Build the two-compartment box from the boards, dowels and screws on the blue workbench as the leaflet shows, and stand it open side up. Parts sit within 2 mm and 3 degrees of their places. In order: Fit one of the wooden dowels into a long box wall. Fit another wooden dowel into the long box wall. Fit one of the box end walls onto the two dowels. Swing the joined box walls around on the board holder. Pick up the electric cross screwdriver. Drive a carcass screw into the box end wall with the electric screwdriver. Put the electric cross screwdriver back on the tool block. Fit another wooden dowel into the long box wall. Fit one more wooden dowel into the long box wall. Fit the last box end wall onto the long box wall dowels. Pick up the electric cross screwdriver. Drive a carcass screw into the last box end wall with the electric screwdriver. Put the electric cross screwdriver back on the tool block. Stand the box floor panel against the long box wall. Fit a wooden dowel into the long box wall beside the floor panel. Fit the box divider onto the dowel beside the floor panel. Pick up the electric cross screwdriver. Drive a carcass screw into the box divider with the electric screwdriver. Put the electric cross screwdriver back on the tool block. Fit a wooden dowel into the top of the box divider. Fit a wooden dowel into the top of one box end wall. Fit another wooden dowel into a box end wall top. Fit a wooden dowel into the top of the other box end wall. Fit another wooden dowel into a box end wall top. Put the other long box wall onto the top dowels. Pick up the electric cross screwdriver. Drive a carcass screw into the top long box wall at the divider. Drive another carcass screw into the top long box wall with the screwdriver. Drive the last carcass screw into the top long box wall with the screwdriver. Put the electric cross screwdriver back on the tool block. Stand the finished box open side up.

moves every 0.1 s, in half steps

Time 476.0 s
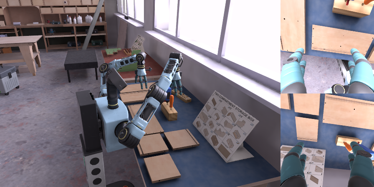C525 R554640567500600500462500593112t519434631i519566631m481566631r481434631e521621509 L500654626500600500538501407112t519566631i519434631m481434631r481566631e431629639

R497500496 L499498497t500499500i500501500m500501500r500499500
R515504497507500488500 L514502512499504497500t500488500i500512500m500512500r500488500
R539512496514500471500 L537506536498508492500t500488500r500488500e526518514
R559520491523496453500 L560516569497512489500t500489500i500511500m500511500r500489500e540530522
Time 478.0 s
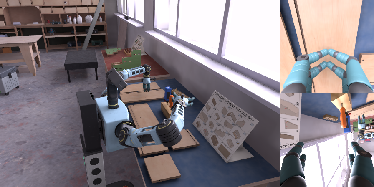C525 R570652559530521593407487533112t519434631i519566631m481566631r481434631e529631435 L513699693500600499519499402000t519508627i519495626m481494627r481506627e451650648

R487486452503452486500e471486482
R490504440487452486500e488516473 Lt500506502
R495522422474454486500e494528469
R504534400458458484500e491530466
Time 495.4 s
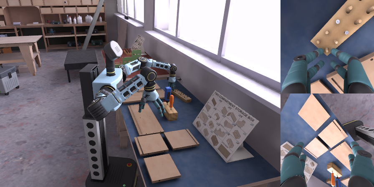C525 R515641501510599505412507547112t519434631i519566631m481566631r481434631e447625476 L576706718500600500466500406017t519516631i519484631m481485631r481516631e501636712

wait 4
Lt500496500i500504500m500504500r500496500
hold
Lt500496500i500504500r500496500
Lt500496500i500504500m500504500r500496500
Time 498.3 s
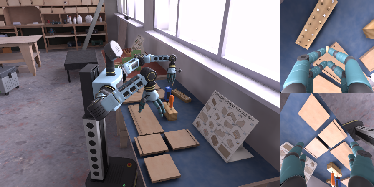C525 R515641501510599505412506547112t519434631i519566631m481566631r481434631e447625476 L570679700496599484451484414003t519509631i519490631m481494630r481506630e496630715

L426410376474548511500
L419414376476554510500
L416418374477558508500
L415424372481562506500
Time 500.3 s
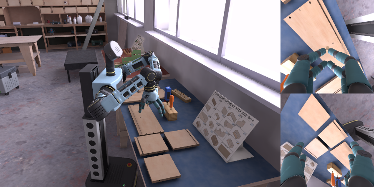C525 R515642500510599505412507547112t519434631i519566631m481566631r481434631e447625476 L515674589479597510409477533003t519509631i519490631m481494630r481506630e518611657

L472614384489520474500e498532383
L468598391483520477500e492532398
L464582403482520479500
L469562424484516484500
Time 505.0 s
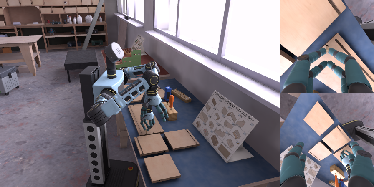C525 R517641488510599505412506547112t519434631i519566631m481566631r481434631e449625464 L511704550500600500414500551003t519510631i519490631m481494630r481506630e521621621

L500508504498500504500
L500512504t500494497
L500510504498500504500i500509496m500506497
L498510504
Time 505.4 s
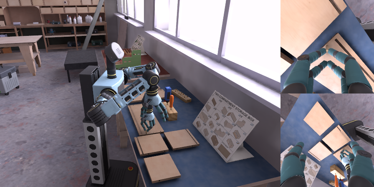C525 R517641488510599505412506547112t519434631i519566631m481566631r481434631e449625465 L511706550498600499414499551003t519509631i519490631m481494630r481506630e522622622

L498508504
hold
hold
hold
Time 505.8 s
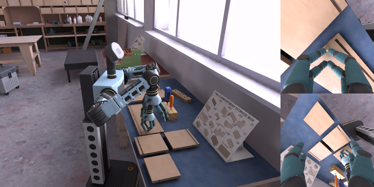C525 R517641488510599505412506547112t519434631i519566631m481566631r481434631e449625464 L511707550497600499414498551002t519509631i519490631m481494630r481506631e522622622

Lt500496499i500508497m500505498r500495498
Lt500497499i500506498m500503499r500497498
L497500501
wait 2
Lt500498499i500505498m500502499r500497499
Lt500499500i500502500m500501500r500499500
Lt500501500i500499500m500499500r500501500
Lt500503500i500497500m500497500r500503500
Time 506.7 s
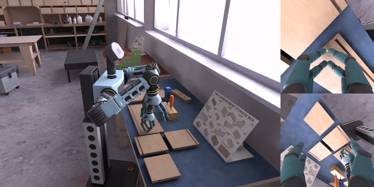C525 R517641488510599505412506547112t519434631i519566631m481566631r481434631e449625464 L511707550497600499414498551005t519510631i519489631m481493631r481508631e522623622

Lt500505500i500495500m500495500r500505500
hold
Li500498500m500495500r500504500
Lm500496500r500503500
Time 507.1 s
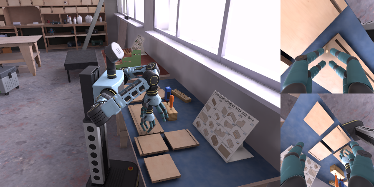C525 R517641488510599505412506547112t519434631i519566631m481566631r481434631e449625464 L511707550497600499414498551014t519514631i519485631m481488631r481512631e522623621

hold
hold
L499498502r500501501
L499490502
L499482502t500495500i500506500m500504501r500496501
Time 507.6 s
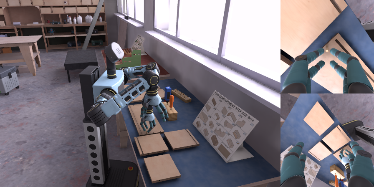C525 R517641488510599505412506547112t519434631i519566631m481566631r481434631e449625464 L511706550497600499414498551013t519514631i519485631m481486631r481515631e522623622

L498476504r500495500
L498478504t500495500i500506500m500504500r500494500
L498484504t500495500i500506500m500506500r500494500
L499492502t500495500i500506500m500506500r500494500
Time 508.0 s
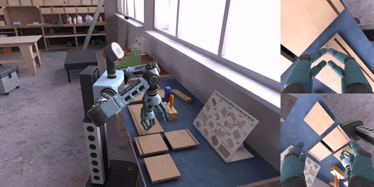C525 R517641488510599505412506547112t519434631i519566631m481566631r481434631e449625464 L511703550497600499414498551001t519509631i519492632m481490631r481509632e522621622

L499502502t500496500m500505500
L499510502t500488494i500518490m500517491r500482490
L499514502t500492496i500513494m500511494r500488494
L497516501t500496498i500507497m500506497r500494497
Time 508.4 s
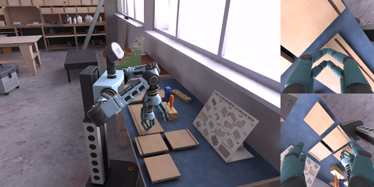C525 R517641488510599505412506547112t519434631i519566631m481566631r481434631e449625465 L511705550497600499414498551000t519506631i519495631m481494631r481505631e522622622

L497516501t500490496i500516492m500515493r500484493
L497518501t500488494i500519490m500519490r500481490
L497520501t500487494i500520489m500520489r500480489
L497522501t500486493i500521488m500521488r500479488
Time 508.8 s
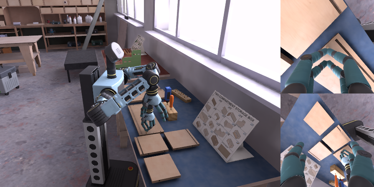C525 R517641489510599505412507547112t519434631i519566631m481566631r481434631e449625464 L511706550497600498414499551000t518505631i519495631m481494631r481505631e522623622

L497520501i500522487m500522488r500478487
Lt500489495i500519490m500519490r500481490
Lt500488494i500520489m500520489r500480488
Lt500487493i500521488m500521488r500479487
Lt500488494i500520489m500520489r500480489
Lt500492497i500515493m500514493r500486493
L497496501t501494498i500512495m500512494r500488494
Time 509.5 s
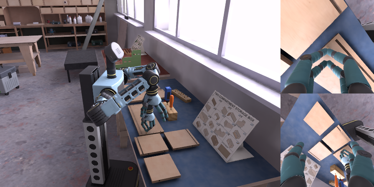C525 R517641489510599505412507547112t519434631i519566631m481566631r481434631e449625464 L511707550497600498414499551000t518504630i519495631m481494631r481505631e522623622

L498462504t501500500i500504498m500504497r500497497
L506424515505496498500t500509501i500493500m500494500r500508500
L522392535509488500500t500511501i500490500m500491500r500511500e493446537
L543384562514476503500e495444554
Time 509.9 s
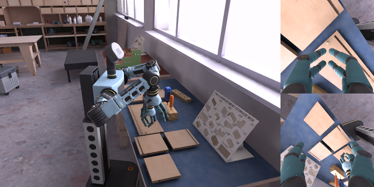C525 R517642488510599505412506547112t519434631i519566631m481566631r481434631e449625464 L513695553497600500412497548009t518513631i519488631m481488631r481512631e522619625

L564392587519466508500m500494500e499452568
L575398605519456511500
L576398612517452514500
L569394615513450518500
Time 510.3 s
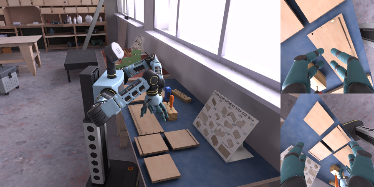C525 R517641488510599505412506547112t519434631i519566631m481566631r481434631e449625464 L525678569490599508404489525016t518516631i519484631m481484631r481516631e522611638

L563388614506450519500
L562386616497448521500e486480604
L564388617489448524500e482488609
L568396621482448524500e478498611
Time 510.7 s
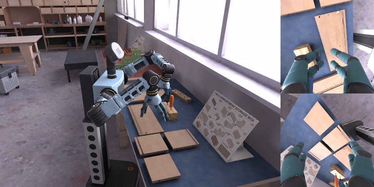C525 R517641488510599505412506547112t519434631i519566631m481566631r481434631e449625464 L535660587477597501403477497016t518516631i519484631m481484631r481516631e520608656

L575408625475448525500e478514611
L583426632470450522500e476526610
L590446640467450519500e475536605
L593472644468452512500e473540595
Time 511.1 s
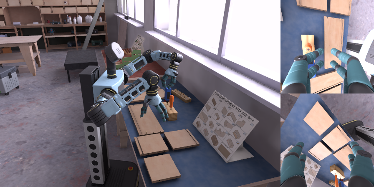C525 R517641488510599505412506547112t519434631i519566631m481566631r481434631e449625464 L549648607469592476410463476016t518516631i519484631m481484631r481516631e516611674

L593494646471454507500e473544583
L589518646477458501500e474544572
L584536646483460498500
L578550645491462495500
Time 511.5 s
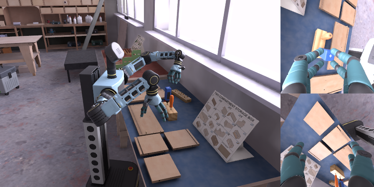C525 R517641488510599505412507547112t519434631i519566631m481566631r481434631e449625464 L564650629475587457419457461016t518516631i519484631m481484631r481516631e512618687

L572562644498464492500
L566570643506466489500
L559576642512470486500
L556578640520474484500e489522521
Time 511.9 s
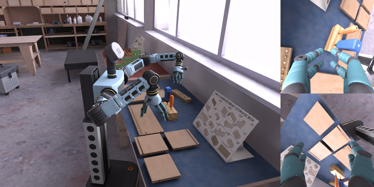C525 R517641489510599505412507547112t519434631i519566631m481566631r481434631e449625464 L576662652488589455425462446016t518516631i519484631m481484631r481516631e509625694

L555580637531478481500e491514513
L558574632543482476500e498502504
L564562621556488473500e507498492
L557558617558484477500
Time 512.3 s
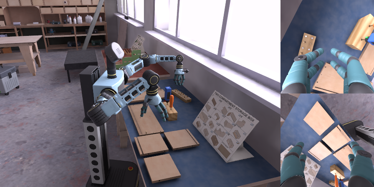C525 R517641489510599505412507547112t519434631i519566631m481566631r481434631e449625464 L586673673503597476427485433016t518516631i519484631m481484631r481516631e508626695

L540562624551472487500
L511574631539458496500
L483580636525450504500
L461580629513448509500
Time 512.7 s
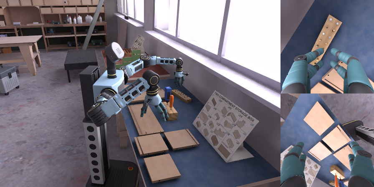C525 R517641489510599505412506547112t519434631i519566631m481566631r481434631e449625464 L588685694507600497444501417016t518516631i519484631m481484631r481516631e508629696

L452572617508452511500
L453558595505460512500
L460542569504470509500
L471526546503482506500
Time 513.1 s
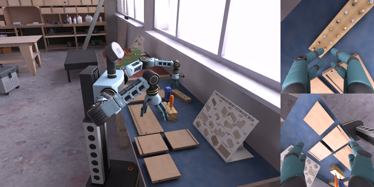C525 R517641489510599505412507547112t519434631i519566631m481566631r481434631e449625464 L582694709502600500462500408016t518516631i519484631m481484631r481516631e505633700

hold
L493504510502496501500
hold
hold
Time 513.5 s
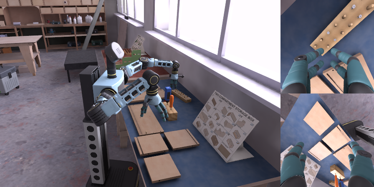C525 R517641489510599505412507547112t519434631i519566631m481566631r481434631e449625464 L580696712500600501466501406016t518516631i519484631m481484631r481516631e504634701

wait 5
L496498498
hold
L496498498
L496498498
hold
hold
L496518498
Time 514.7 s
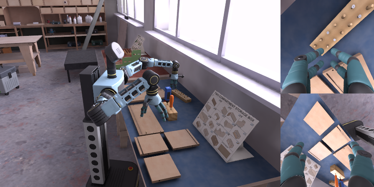C525 R517641489510599505412507547112t519434631i519566631m481566631r481434631e449625464 L580696711500600501466501406016t518516631i519484631m481484631r481516631e504634701

L495536497497500501500
L495544497
L496540498
L496532498
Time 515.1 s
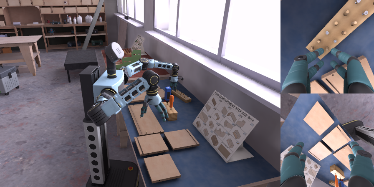C525 R517641489510599505412507547112t519434631i519566631m481566631r481434631e449625464 L580703711500600500466500406016t518516631i519484631m481484631r481516631e505636701

L498526499
L497518501
hold
hold
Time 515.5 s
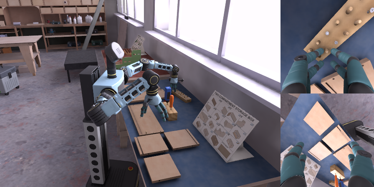C525 R517641489510599505412507547112t519434631i519566631m481566631r481434631e449625464 L580706711500600500466500406016t518516631i519484631m481484631r481516631e505637700

hold
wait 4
Lt500494500i500505500m500504500r500495500
hold
Lt500494500i500506500m500504501r500495500
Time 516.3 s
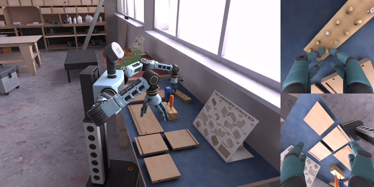C525 R517641489510599505412507547112t519434631i519566631m481566631r481434631e449625464 L580706711500600500466500406009t518512631i519487631m481486631r481513631e505637701

Lt500494500i500506500m500504501r500494500
Lt500499500i500501500m500505500r500494500
Lm500506499r500494499
Lt500500499m500506500r500496500
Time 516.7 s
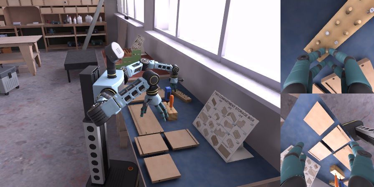C525 R517641489510599505412507547112t519434631i519566631m481566631r481434631e449625464 L580706711500600500466500406006t518510632i519489632m481491631r481507631e505637701

Lt500494498i500506498m500504498r500497498
Lt500492497i500509497m500506497r500494497
hold
Lt500494498
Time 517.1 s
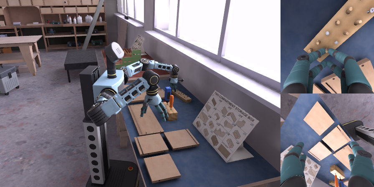C525 R517641489510599505412507547112t519434631i519566631m481566631r481434631e449625464 L580706711500600500466500406004t518508631i519489632m481493631r481506631e505637701

Lt500495498
hold
hold
hold
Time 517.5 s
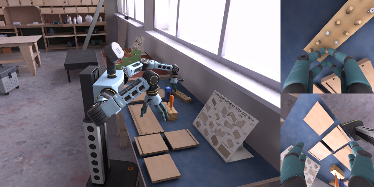C525 R517641489510599505412507547112t519434631i519566631m481566631r481434631e449625464 L580706711500600500466500406004t518508631i519489632m481493631r481506631e505637701

hold
hold
hold
hold
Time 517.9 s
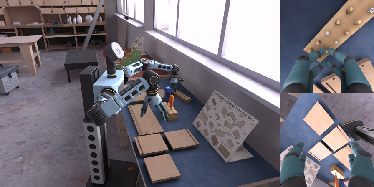C525 R517641489510599505412507547112t519434631i519566631m481566631r481434631e449625464 L580706711500600500466500406004t518508631i519489632m481493631r481506631e505637701

hold
hold
hold
hold
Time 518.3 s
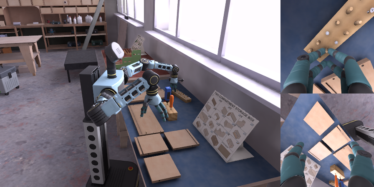C525 R517641489510599505412507547112t519434631i519566631m481566631r481434631e449625464 L580706711500600500466500406004t518508631i519489632m481493631r481506631e505637701

hold
hold
hold
hold
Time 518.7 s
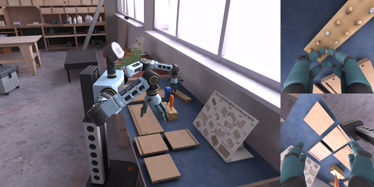C525 R517641489510599505412507547112t519434631i519566631m481566631r481434631e449625464 L580706711500600500466500406004t518508631i519489632m481493631r481506631e505637701

hold
hold
hold
hold
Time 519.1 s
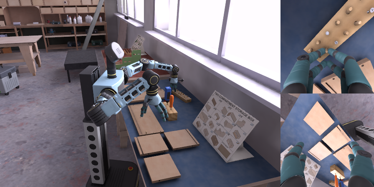C525 R517641489510599505412507547112t519434631i519566631m481566631r481434631e449625464 L580706711500600500466500406004t518508631i519489632m481493631r481506631e505637701

hold
hold
Li500510496
hold
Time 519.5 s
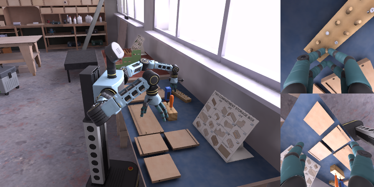C525 R517641489510599505412507547112t519434631i519566631m481566631r481434631e449625464 L580706711500600500466500406004t518508631i519489632m481493631r481506631e505637701

L497498501
L497486501
L497472501
L498456499
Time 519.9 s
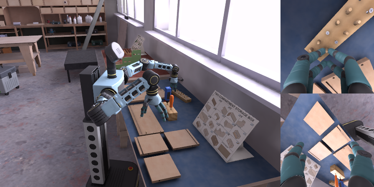C525 R517641489510599505412506547112t519434631i519566631m481566631r481434631e449625464 L580704711500600500466500406004t518509631i519489632m481493631r481506631e505636701

L497446496
L501436473501504503500
L505428446502512505500
L510434403504520509500
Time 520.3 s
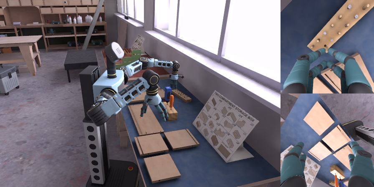C525 R517641489510599505412507547112t519434631i519566631m481566631r481434631e449625464 L580695708499600500464500407004t518509631i519489632m481493631r481506631e504633701

L508450368505526512500
L508468343504528514500
L507484333501526514500
L510498330495524513500
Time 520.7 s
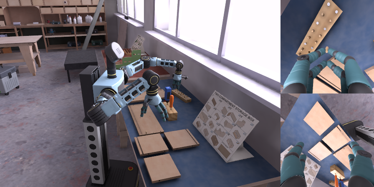C525 R517641489510599505412507547112t519434631i519566631m481566631r481434631e449625464 L582688689494600503452500412004t518509631i519489632m481493631r481506631e510630695

L514508332491522509500e555492432
L520514333485520506500e555498425
L520518333483518502500e553506424
L520518333481518501500e551512419
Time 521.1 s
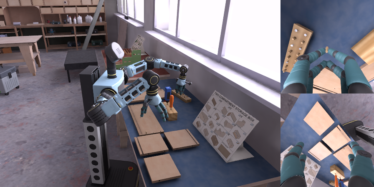C525 R517641489510599505412507547112t519434631i519566631m481566631r481434631e449625464 L585690658488599499441493420003t518509631i519489632m481493631r481506631e518629683

L516516333479520500500e544514419
L511512333479522500500e541512413
L505508332481522501500
L496504332484524500500
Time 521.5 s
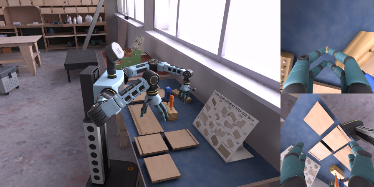C525 R517641488510599505412507547112t519434631i519566631m481566631r481434631e449625464 L587692634487599492433485427003t518509631i519489632m481493631r481506631e525631669

L487498331487526500500
L473494333491530500500
L462488336496532500500
L447482339504536497500
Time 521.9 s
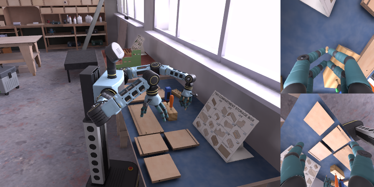C525 R517641488510599505412507547112t519434631i519566631m481566631r481434631e449625464 L585692606485598488423481439003t518509631i519489632m481493631r481506631e529632653

L435478344511538497500
L417480352519540490500
L403486361525540484500
L388504375526536478500e475468416
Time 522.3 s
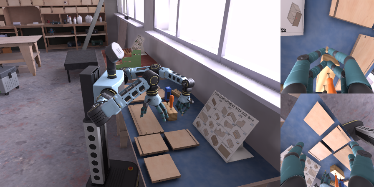C525 R517642488510599505412506547112t519434631i519566631m481566631r481434631e449625464 L572689578487599501410489458003t518509631i519489632m481493631r481506631e528630635

L377526392521532475500
L370548413509524480500
L366564432496518486500
L372562451487510495500
